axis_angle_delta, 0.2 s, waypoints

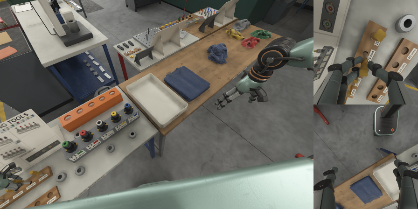R 394 -394 421, 0 0 -100, 0 100 0, 126, tips 0 -75 146, 12 74 147, -12 74 147. L 288 680 93, 0 1 -100, -62 -78 0, 4, tips 0 11 145, 12 -15 147, -12 -4 144. Base. Camera 125 -10 875, 56 -9 -82, -16 -99 0

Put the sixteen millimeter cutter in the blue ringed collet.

right position: -0.1 0.0 0.0; index: 0.0 0.0 0.0; middle: 0.0 0.0 0.0
left position: 0.6 -0.4 5.0; rotation: -0.47 -0.88 0.05 0.5; gripper: 0.0; thumb: 0.0 -0.8 -0.3; index: 0.0 1.0 -0.3; middle: 0.0 0.2 0.0
